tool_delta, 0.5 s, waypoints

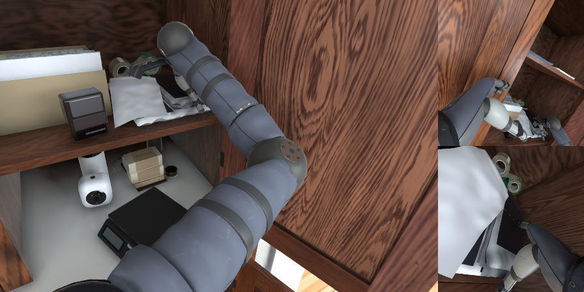R -51 299 702, 36 91 22, -30 -11 95, 96, tips 12 -31 114, 25 133 108, 4 140 114, -16 134 108, -34 118 91. L -370 -3 287, 64 30 70, 63 31 -71, 96, tips 15 12 123, 21 -106 124, 4 -106 125, -13 -107 122, -28 -104 102. Camera 1547, 3 54 84, 100 -5 0

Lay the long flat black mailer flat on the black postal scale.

R501500502t498498498i500499500r500500501l500500500 L500500500
